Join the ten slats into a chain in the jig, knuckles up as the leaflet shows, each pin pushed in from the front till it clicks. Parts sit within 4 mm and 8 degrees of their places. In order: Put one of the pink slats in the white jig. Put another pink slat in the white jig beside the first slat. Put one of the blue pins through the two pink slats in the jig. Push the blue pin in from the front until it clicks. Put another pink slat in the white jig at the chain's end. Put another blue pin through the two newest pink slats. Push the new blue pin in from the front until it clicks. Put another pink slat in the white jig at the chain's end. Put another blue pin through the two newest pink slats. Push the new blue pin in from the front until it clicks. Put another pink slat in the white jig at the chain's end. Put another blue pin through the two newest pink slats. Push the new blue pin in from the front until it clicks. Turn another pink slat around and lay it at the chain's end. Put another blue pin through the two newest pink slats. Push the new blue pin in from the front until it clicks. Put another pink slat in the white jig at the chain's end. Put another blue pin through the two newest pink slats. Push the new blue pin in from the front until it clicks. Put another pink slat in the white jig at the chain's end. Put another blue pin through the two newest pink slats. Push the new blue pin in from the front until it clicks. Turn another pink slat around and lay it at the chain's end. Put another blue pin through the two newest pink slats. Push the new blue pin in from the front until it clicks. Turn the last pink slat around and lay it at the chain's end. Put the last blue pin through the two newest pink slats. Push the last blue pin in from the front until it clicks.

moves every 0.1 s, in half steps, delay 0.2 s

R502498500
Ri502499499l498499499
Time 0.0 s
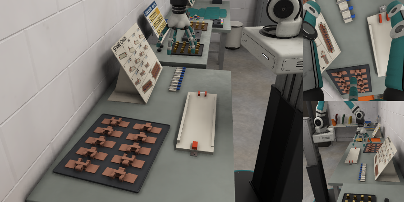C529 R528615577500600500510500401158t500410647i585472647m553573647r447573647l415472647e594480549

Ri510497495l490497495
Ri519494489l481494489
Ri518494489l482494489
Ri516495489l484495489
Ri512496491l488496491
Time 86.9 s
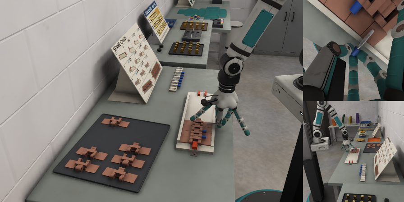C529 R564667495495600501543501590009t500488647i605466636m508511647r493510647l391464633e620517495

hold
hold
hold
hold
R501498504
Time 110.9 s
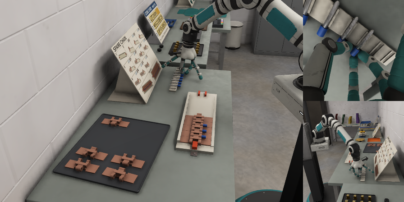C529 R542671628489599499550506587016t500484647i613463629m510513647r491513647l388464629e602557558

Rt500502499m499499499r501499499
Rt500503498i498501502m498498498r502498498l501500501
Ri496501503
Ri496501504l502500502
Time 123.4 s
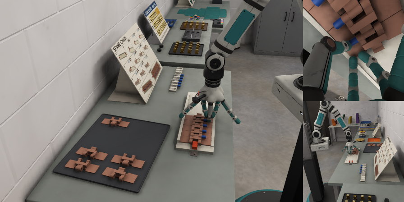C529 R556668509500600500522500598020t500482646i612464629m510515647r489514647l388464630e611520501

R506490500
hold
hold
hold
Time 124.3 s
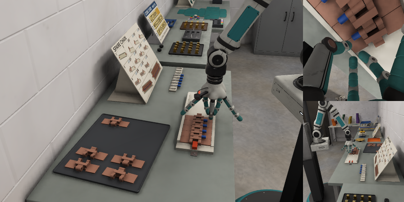C529 R557663508500600500522500598021t500482647i612464629m511515647r489515647l388464630e617518500

R465494475500446500500t500489500m507509500r493510500
R453500465500430498500t500491499m506508500r494508500
R444500461500418498500
R443500458500412500500t500498500
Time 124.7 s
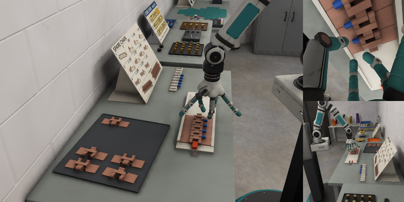C529 R553660505500600501497499600042t500471647i612464629m517523646r483523646l388464630e616518499

R441498456500410500500
R441498456500410500500
R441500456500410500500
R443500458500410498500
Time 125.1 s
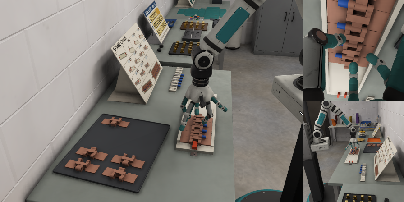C529 R540660496501600502438499578053t500465647i612464629m521528646r480528646l388464630e608522496

R441498458500410498500
R441498456499410498500
R441498456499410498500
R441498458500410498500
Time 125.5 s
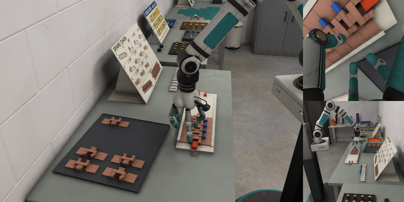C529 R527660486501600503403500522054t500465647i612464629m521528646r480528646l388464630e599527491

R443500458500410498500
R443500457500408498500
R441498458499408498500
R441498458499410498500
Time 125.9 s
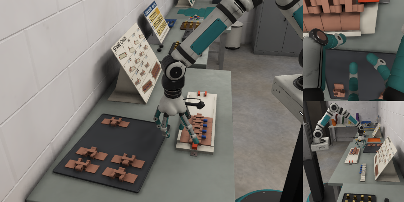C529 R514661477501600503410503457054t500465647i612464629m521528647r480528646l388464630e591533487

R441500458499410498500
R441500456500410498500
R443498458500410498500
R443498458499410496500
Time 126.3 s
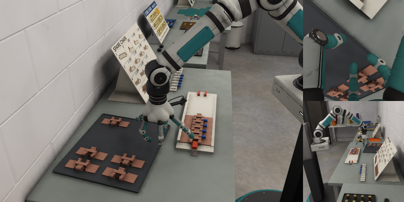C529 R501661467501600504457504410054t500465647i612464629m521528647r480528646l388464630e583542482

R441498458499410496500
R441498458499410496500
R444498459499412498500
R451498465499424498500
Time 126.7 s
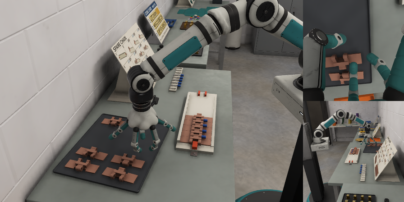C529 R488661457502600505523504403054t500465647i612464629m521528646r480528646l388464630e575553477

R460498471500438498500
R472498480500456500500
R484498490498472500500
R495498497
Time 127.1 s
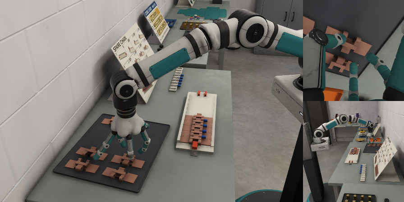C529 R477661449502600506572503430054t500465647i612464629m521528646r480528646l388464630e569567473

R500498500500496500500
hold
hold
R501508502
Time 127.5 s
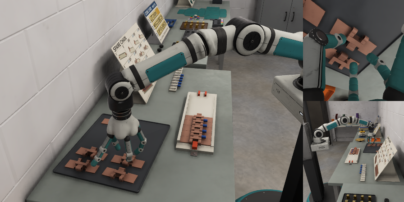C529 R474661448502600506580502440054t500465647i612464629m521528647r480528646l388464630e568571472

R501518502
R501530502
R502532500
R504530501
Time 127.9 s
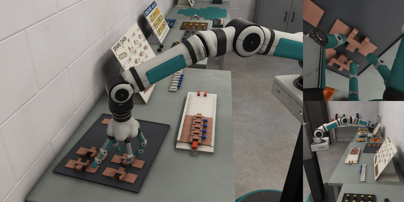C529 R474663448502600506580502441054t500465647i612464629m521528646r480528646l388464630e567572472

R504522501
R501510502
hold
hold
